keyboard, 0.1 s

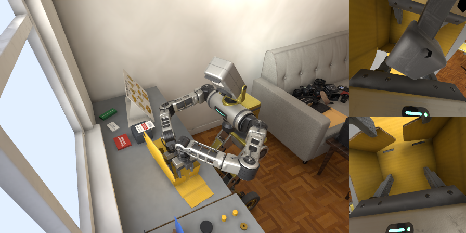R -53 982 767, 20 92 -33, -85 0 -52, 82. L -17 917 693, 1 100 1, 86 -2 51, 63. Base. Camera 1000, -5 62 78, 100 8 0

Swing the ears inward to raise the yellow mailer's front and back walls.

L> k1 j1 x21
